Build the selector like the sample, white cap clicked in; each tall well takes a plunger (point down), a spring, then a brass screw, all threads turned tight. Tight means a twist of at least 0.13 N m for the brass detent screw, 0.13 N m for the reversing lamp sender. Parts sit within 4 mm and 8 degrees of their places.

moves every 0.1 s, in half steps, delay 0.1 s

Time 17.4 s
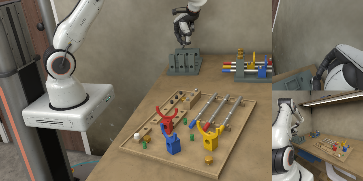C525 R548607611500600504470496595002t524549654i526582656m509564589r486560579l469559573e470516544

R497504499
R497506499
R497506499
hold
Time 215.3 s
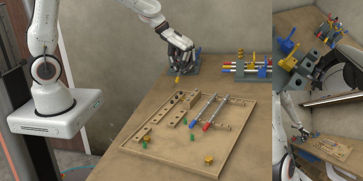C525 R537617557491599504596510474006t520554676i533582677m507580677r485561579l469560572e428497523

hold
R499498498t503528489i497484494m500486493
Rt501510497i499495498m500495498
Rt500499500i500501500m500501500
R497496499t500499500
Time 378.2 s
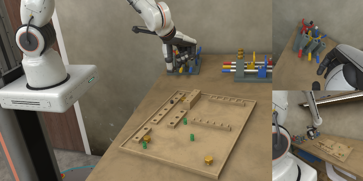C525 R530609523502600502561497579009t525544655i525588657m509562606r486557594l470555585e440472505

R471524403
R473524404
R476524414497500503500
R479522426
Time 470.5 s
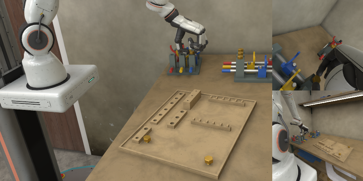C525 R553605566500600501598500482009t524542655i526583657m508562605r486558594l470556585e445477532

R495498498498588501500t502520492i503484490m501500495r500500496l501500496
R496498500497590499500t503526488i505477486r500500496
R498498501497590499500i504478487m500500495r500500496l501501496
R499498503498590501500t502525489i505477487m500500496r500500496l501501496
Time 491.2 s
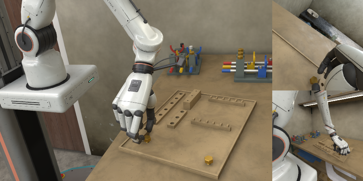C525 R493622437501600500453501412016t524540655i524593656m509561605r486557594l469555585e445476493

R500512500
R500520500
R500520500
R500514500
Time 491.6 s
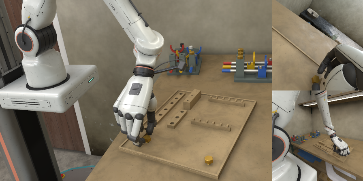C525 R493626437501600500453501412016t524540655i524593656m509561605r486557594l469555585e447478492

R500506500
R498502501
hold
hold
hold
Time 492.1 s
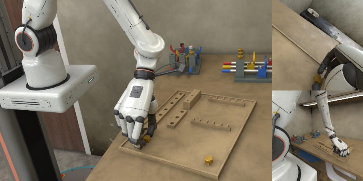C525 R493627437501600500453501412016t524540655i524593656m509561605r486557594l469555585e448479492

hold
R498498501
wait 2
Rt500504500i500496500
Ri501495500
Rt501504500i501495500
Rt501503500i501495500
Rt500502500i500495500
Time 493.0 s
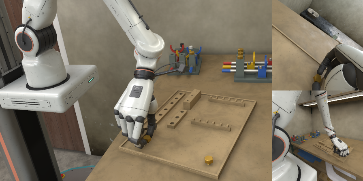C525 R493627437501600500453501412010t524544655i525588657m509561605r486557594l469555585e448479492

Rt500503500i500495500
Rt500499500i500499500
Rt500501498i500498498m500500499r500500499l501500499
Rt501504497i501495497m500500496r500500496l501501496
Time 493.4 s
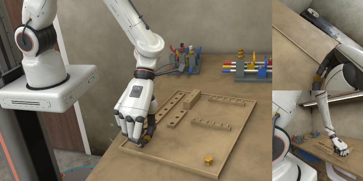C525 R493627437501600500453501412007t524545655i525585657m509561605r486557594l469555585e448479492

Rt501506497i501494497m500499495
Rm500500495r500500496l501501496
Rt500506498i501494498m500500495r500500496l501501496
Rm500500495r500500496
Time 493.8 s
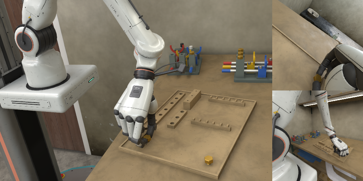C525 R493627437501600500453501412005t525546654i525584656m509561600r486557589l470556580e448479492

Rm500500496r500501496l500501497
Rt500507498m500500496r500501496l500501497
Rm500500496r500501496l500501497
Rm500500496r500501496l500501497
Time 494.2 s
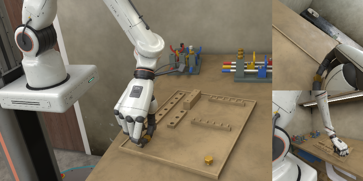C525 R493627437501600500453501412005t524546654i525584656m509561594r486558584l470558576e448479492

hold
Rt501506498m500502498r499502498l500501498
R498494501
R498484501
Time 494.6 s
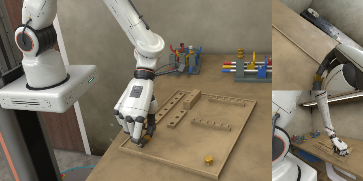C525 R493627437501600500453501412005t524546654i525584656m509562590r486559581l469559573e448479492

R500476504500498500500m500501499r500502499
R503474516500490500500
R507478530500484500500
R509482544500478500500
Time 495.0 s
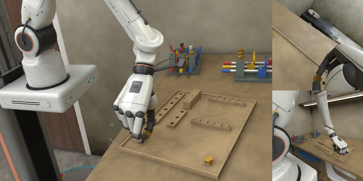C525 R494622439501600500457501410006t524546654i525584656m509564589r486561580l469559572e444475496

R514484553500474500500
R514484559500470500500
R517484565500468500500
R519482570500464500500
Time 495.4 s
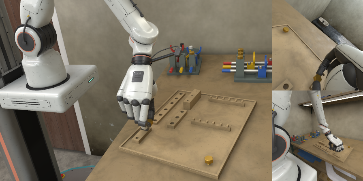C525 R497619451501600500477500403006t525546654i525584656m509564589r486561580l469559572e439472503

R520484572502464499500
R518486573502464499500
R518486573503464501500
R520484572503462501500
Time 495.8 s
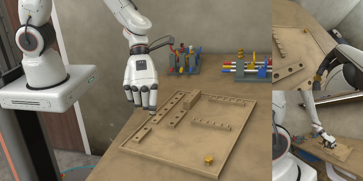C525 R502615467500600499504499400006t525546654i525584656m509564589r486561580l469559572e433469509

R520486572504462498500
R518488573504462498500
R519486570503464501500
R519486570503464501500
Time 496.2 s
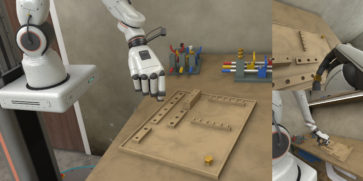C525 R506613484500600499532499405006t525546654i525584656m509564589r486561580l469559572e427467513

R520486572504462498500
R520486572504462498500
R520486572503464501500
R520488572503464501500
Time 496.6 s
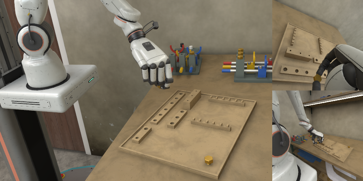C525 R511610500500600499557499418006t525546654i525584656m509564589r486561580l469559572e422465515

R521486574504462498500
R520486572504462498500
R520486572503462501500
R522488571503462501500
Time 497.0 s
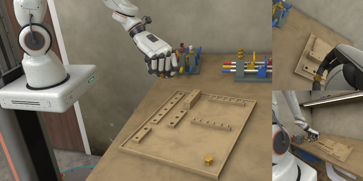C525 R515607516500600499578499438006t525546654i525584656m509564589r486561580l469559572e420465517

R522488571504464500500
R522488571504464498500
R522486571504462498500
R520488572503462501500
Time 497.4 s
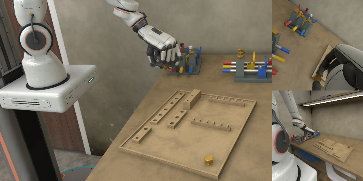C525 R520605533500600499593499462006t525546654i525584656m509564589r486561580l469559572e420465518

R522486571502464499500
R522488571504464498500
R521488570504462500500
R522488571504462500500
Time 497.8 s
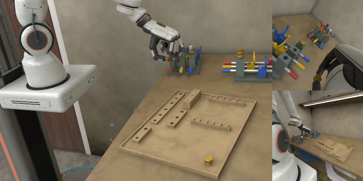C525 R524603549500600500599500490006t525546654i525584656m509564589r486561580l469559572e423466520

R521488570504464498500
R520490563504468498500i501493497
R517492556504472498500
R516494548504474498500
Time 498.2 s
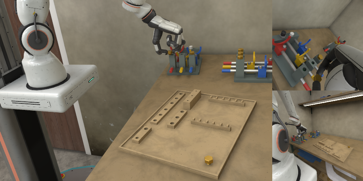C525 R529601564500600500599500516006t525546654i525584656m509564589r486561580l469559572e427467523

R513500538502480499500
R510508522502488499500
R505514511503494501500
hold
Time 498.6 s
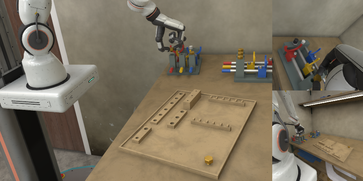C525 R531602572500600500596500529006t525546654i525583656m509564589r486561580l469559572e431469525

R499500498
R497498497502500499500
hold
R499498498499500498500
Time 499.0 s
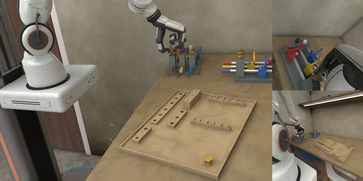C525 R531603572500600501596500529006t525546654i525583656m509564589r486561580l469559572e431469525

R499502498497498497500
R499504498497498497500
R499506498
R497506499
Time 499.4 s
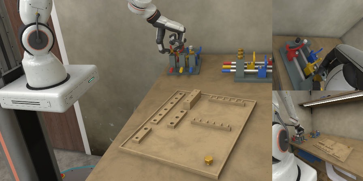C525 R531604572501600499595499530006t525546654i525583656m509564589r486561580l469559572e432469526

R497504499
R500502500
R500502500
R499502498
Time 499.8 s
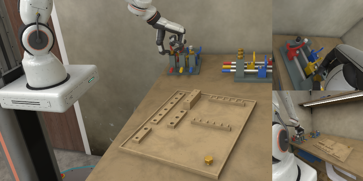C525 R531605572501600499595499530006t525546654i525583656m509564589r486561580l469559572e433470526

R497500499
hold
hold
R497500499500514500500t501507498i501492496
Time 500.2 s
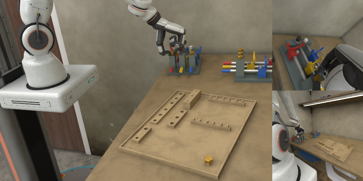C525 R531606572502600499595499530006t524546654i525583656m509564589r486561580l469559572e433470526

R497500499499528498500t501511496i502489494
R497498499499534498500t502511496
R497498499499536498500t502512496i502488494
R499498498499550498500
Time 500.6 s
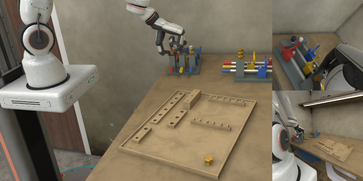C525 R531606572502600499599498510006t524546654i526583656m509564589r486561580l469559572e432470529

R497498499502572499500
R497498499502584499500
R497498499499586498500
R497498499497586499500
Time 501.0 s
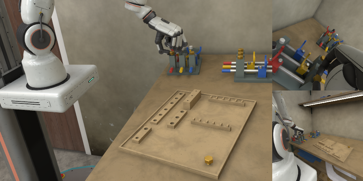C525 R531606572502600501590498457006t524546655i526582656m509564589r486561580l469559572e435474537

R500498500498588501500
R500498500500586500500
R500498500500586500500
R501498502501586502500
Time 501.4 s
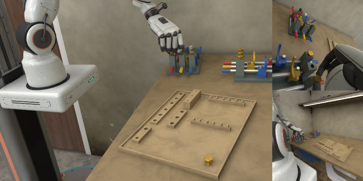C525 R530606572503600499546498411006t524546655i526582656m509564589r486561580l469559572e445483548

R501498502501586502500
R503498501502586499500
R503498501502586499500
R503496501503568501500
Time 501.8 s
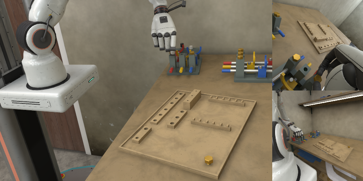C525 R529606573503600499482499402006t523546655i526582656m509564589r486561580l469559572e457495553

R503494501503542501500
R502492499501520502500
R504488498501510502500
hold
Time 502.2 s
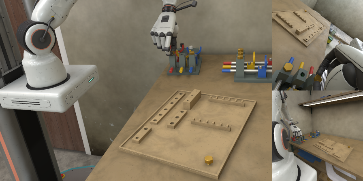C525 R529606573502600498455499411006t523547655i525583656m509564589r486561580l469559572e461499553

Rt504512495
hold
hold
Rt503508497i502492496
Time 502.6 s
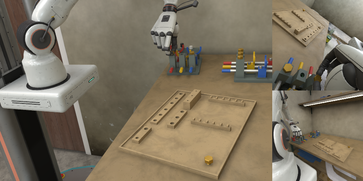C525 R529606573502600498454499411005t523547655i525583657m509564589r486561580l469559572e461499553

R501492497502498499500t500502499i500498499
R501492497503496501500t500499500i500501500
R501494497501492502500t500499500i500501500
R501496497501484502500t500498500i500502500
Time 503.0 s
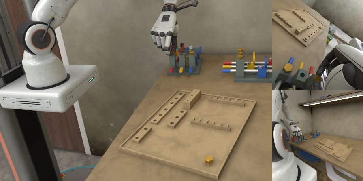C525 R530605573501600499456500410008t523545656i525585657m509564589r486561580l469559572e460499552

R499498498502472504500t500497499i500502499
R498498496501448502500t500494500i499507499m500499504r500499502l500499502
R497498497500426500500t501497499i499506499m500498509r500500505l501496504
R495496498502416499500t501499500i499504500m500497511r500498505l500499506
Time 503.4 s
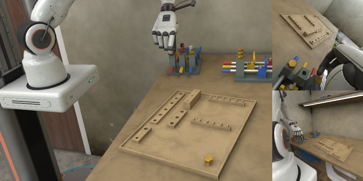C525 R530605573500600500486500401014t523541655i525590657m509563591r486560581l469559573e454492551

R497496497500416500500m500499510r500497509l501499504
R498498496499416498500m499500507l500501505
R499498498501416497500t500501500i500499500r500499507
R497498497502416499500m500501502r500500503l500500504
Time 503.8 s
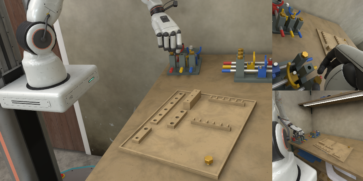C525 R530605572499600500549500413015t524541655i524592657m509561604r486557590l469557580e442480544

R498496496502416499500r500500502
R499498498501414497500r500500501
R499498498501416497500m500500501l501499501
R497498499502416499500l501499501
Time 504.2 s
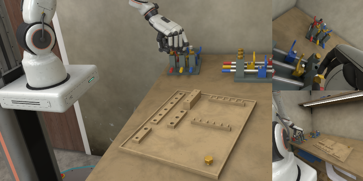C525 R531605572500600500592500460014t524541655i524592657m509562605r486557593l469557583e434472534

R499498498502420499500t500501499l501499501
R498498496504450498500
Rl500500501
Rl500500501
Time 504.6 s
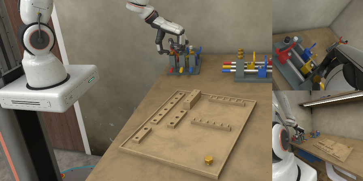C525 R531605572500600500600500506013t524542654i524592657m509562605r486557594l470556584e432470529

hold
hold
R499498498500500500500
Rt500504501i500495500
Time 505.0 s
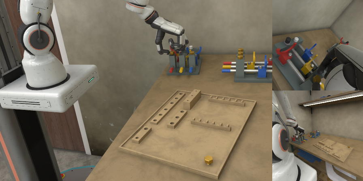C525 R531605572500600501600500505013t524542654i524592657m509562605r486557594l470556585e432470529

R497498499500502500500
Rt500504500i501495500
R499496498500502500500t501498500i501495500
Rt501497500i501495500
